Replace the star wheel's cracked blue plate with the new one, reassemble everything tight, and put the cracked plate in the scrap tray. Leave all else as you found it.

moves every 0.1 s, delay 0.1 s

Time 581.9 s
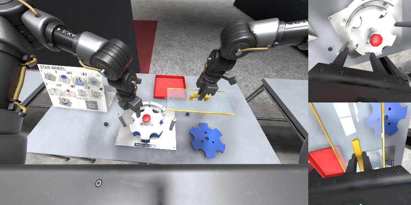C554 R566607338499600499493499400018e617517311 L479612316500600500570500428064e424518326 E500554

R553510516 L536520497500527499500
R551511515 L521524498500516499500
R550513514 L508526498500507499500
R549516515 L501524499
R550519515e515513490 L499519499
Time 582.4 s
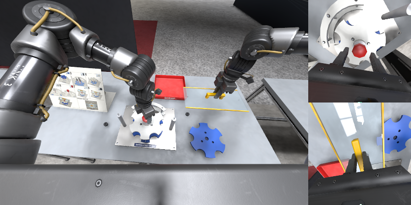C554 R593615346499600499493499400018e630524302 L490624315500600499548499412064e437528330 E500554

R548523514e511513493 L500512500501500500500
R546527513e508515496 L500507500
R542532513e507524499
R538536512e505531502 L499501500
R530541510e502531504
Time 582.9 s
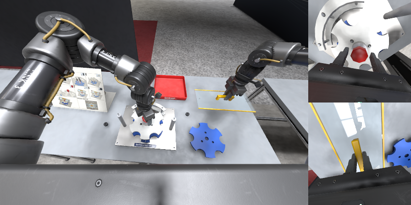C554 R616631353499600499492499400018e635535301 L490628315500600500548500412064e438531330 E500554

R522545507e497527507 L499500500
R513542505
R505536502e496525506
R500527501e497523503
R498518500e498516502
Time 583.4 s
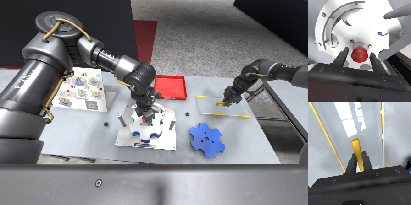C554 R624651355500600499492499400018e633549303 L489628315500600500548500412064e438531330 E500554

R498510500
R499506500
hold
hold
R499500499
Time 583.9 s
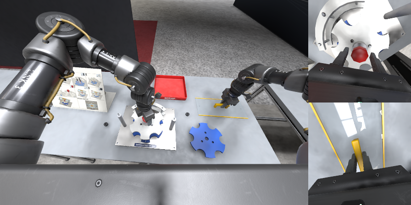C554 R623654355500600500492500400018e632551304 L490628315500600500548500412064e438531330 E500554

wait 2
L500500500500500500460
L500500500500500500460
L500500500500500500460
R500500500500500500500 L499500500500500500460
L499500500500500500490
